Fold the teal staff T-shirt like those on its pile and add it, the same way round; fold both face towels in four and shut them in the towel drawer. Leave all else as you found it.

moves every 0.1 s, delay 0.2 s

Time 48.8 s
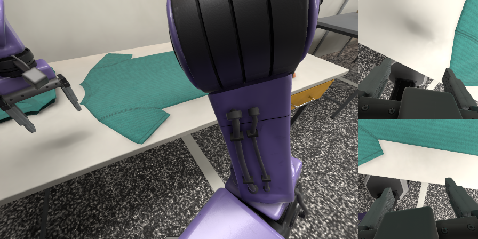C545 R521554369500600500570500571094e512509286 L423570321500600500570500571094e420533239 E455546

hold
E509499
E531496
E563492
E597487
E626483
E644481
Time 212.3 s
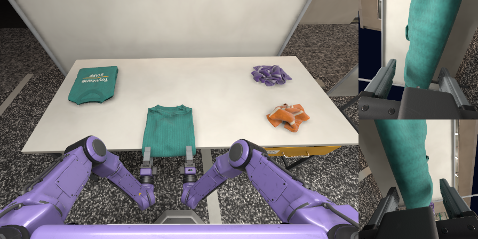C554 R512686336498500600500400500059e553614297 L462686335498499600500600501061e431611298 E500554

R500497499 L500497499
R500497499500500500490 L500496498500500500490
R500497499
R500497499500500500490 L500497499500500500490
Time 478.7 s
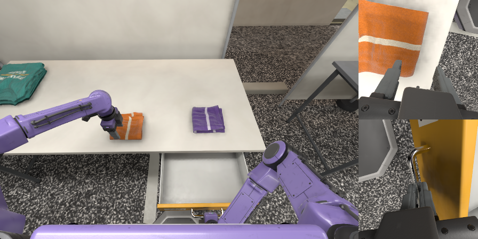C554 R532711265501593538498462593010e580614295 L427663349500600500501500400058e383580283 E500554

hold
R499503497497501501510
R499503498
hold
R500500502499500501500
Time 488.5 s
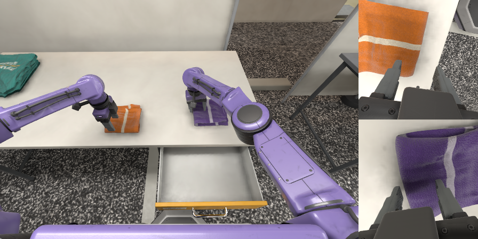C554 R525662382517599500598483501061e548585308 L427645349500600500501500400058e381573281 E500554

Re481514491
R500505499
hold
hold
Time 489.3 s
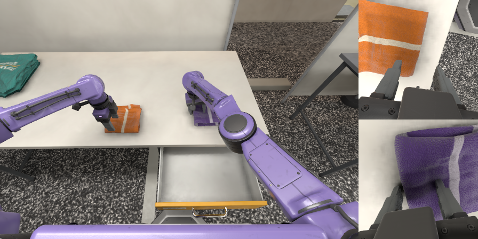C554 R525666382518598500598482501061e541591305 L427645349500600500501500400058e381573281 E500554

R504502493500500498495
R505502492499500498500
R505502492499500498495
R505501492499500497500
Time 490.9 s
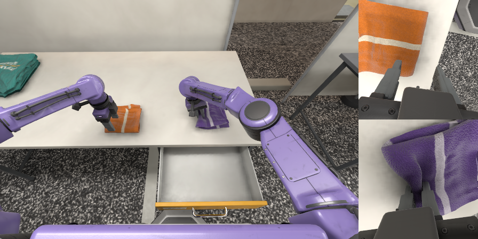C554 R530666375532595501595468502016e554582310 L427645349500600500501500400058e381573281 E500554

R503503500500501500493
R502503500500500500493
R502504500499500500494
hold
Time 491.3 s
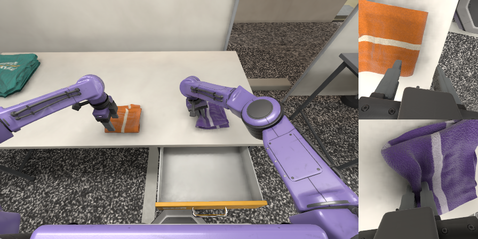C554 R531665375532595501595468501013e555581310 L427645349500600500501500400058e381573281 E500554

hold
hold
hold
hold
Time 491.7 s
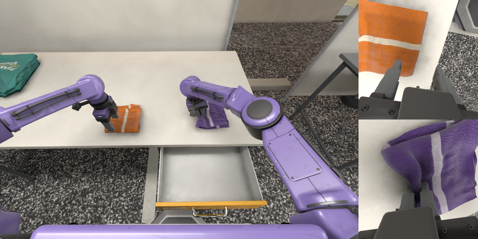C554 R531665375532595500595468502013e555581310 L427645349500600500501500400058e381573281 E500554

hold
R502497500
R503491499500500501500
R505485499e516487502
R506481498
R507478497500500501500
R508476496500500501500
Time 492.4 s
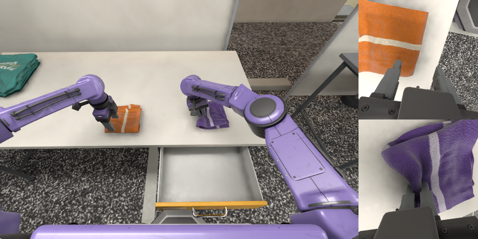C554 R531663375532595500595468502012e557579310 L427645349500600500501500400058e381573281 E500554

R510475496
R511475496500500502500
R512475495500500503500
R514473494500501504500
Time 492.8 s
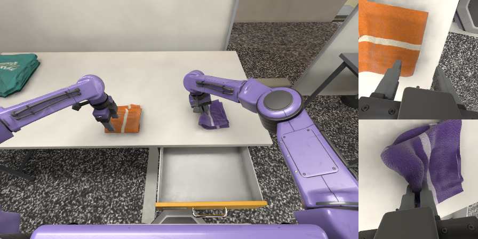C554 R533656374531595501595469502012e563573311 L427646349500600500501500400058e381573281 E500554

R516472493500501504500e531480495
R519470491499500504500
R521470490499500504500
R523470489499500505500
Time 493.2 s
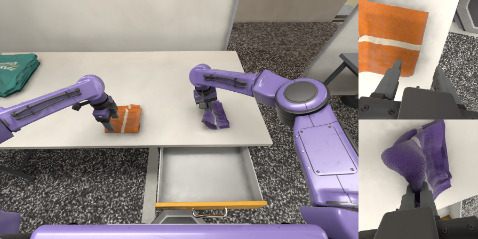C554 R537648372527596501596473501012e571566310 L427646349500600500501500400058e381573281 E500554

R523471489500500505500
R522473488500500505500
R520476487500500504500
R519478486499500504500e529489486
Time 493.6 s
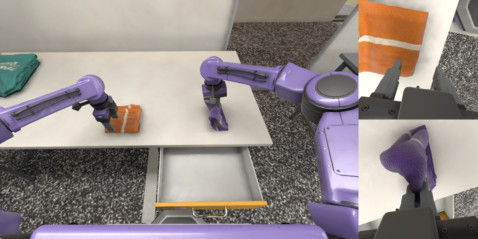C554 R544639369523597501597477501012e582560307 L427646349500600500501500400058e381573281 E500554

R518480485499500504500e529491485
R517481484499500504500e529493484
R517483482499500504500
R516484481500500504500
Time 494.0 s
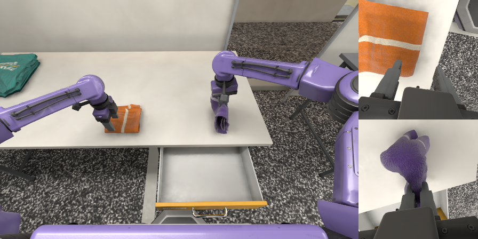C554 R550632365519598501598481502012e591555302 L427646349500600500501500400058e381573281 E500554

R515485480500500504500
R514487480500500504500
R510491485
R506495491
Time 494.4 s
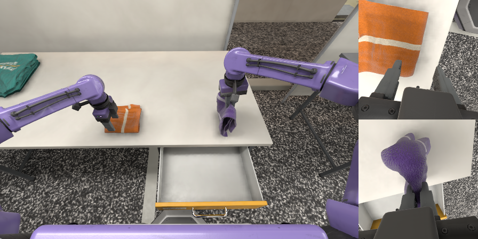C554 R555627360515599501599485502012e600552297 L427646349500600500501500400058e381573281 E500554

hold
hold
R500500500500500501500
hold
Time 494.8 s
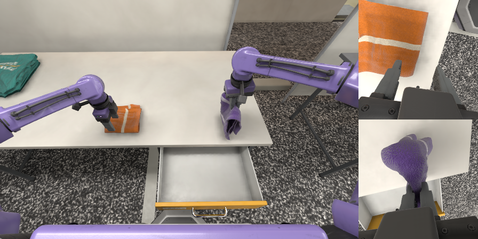C554 R558625356513599500599487502012e604551294 L427645349500600500501500400058e381573281 E500554

hold
hold
R500499500500500501500
hold
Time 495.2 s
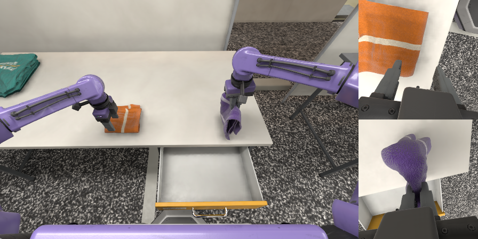C554 R558625356513599500599487502012e604551293 L427645349500600500501500400058e381573281 E500554

hold
hold
R500500500
hold
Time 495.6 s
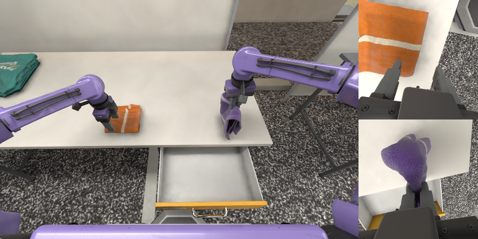C554 R558625356512599500599488502012e604551293 L427646349500600500501500400058e381573281 E500554

hold
hold
hold
R500500497
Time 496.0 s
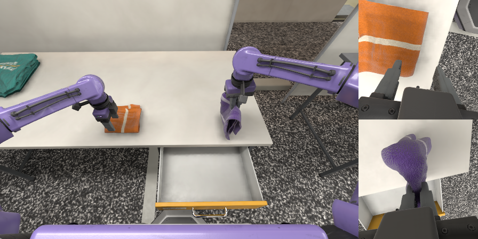C554 R558625356512599500599488502012e604551293 L427646349500600500501500400058e381573281 E500554

R504499483500500500500
R507499467500500499500e520497482
R510499455e526497476
R511499449499500498500e527498473
R511499449499500498500e525498473
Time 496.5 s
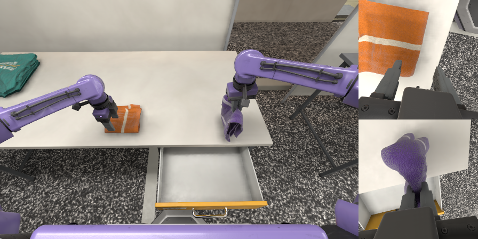C554 R559625350513599501599487502012e607550291 L427646349500600500501500400058e381573281 E500554

R511500451499500497500e523499473
R509500454e520500475
R509500456499500497500e519502476
R509501458
